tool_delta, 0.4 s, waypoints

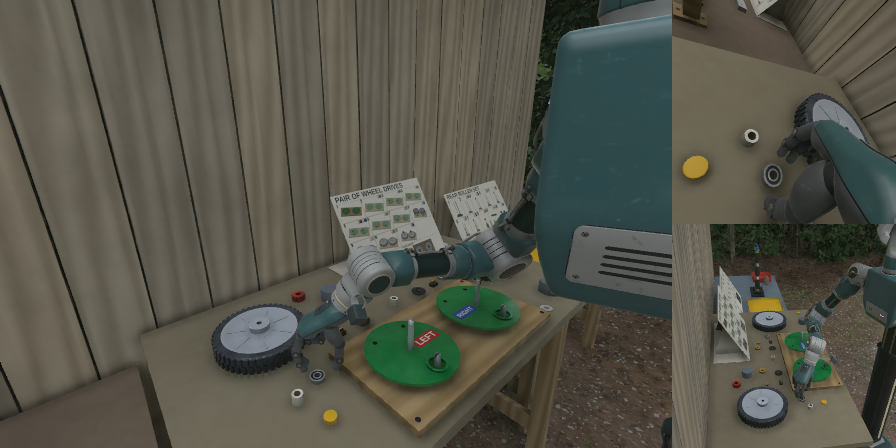R -57 461 532, 0 100 -1, -99 0 12, 47, tips 15 15 124, 24 78 125, 6 78 125, -10 40 66, -21 39 59. Base. Camera 501, -2 31 95, 100 5 0

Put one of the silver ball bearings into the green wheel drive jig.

R498504508500500500490t500505500i500495500m500495500r500500501l501500500
